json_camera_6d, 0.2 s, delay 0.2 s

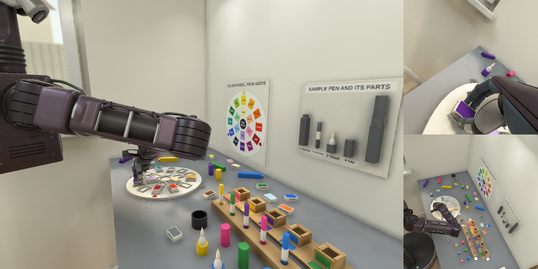R -243 172 779, -10 98 18, -47 -21 86, 19, tips 13 23 105, 20 55 105, 5 54 105, -9 35 47, -18 35 43. Base. Camera 349, -1 -98 -19
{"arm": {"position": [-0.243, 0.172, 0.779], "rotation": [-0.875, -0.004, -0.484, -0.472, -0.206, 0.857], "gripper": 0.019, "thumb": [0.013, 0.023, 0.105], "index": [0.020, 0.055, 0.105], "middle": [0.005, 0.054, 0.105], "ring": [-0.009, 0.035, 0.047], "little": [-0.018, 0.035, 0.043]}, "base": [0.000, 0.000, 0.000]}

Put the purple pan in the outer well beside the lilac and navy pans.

{"arm": {"position": [-0.243, 0.174, 0.779], "rotation": [-0.876, -0.004, -0.483, -0.471, -0.206, 0.857], "gripper": 0.027, "thumb": [0.012, 0.018, 0.105], "index": [0.020, 0.060, 0.105], "middle": [0.005, 0.059, 0.106], "ring": [-0.009, 0.035, 0.047], "little": [-0.018, 0.035, 0.043]}, "base": [0.000, 0.000, 0.000]}
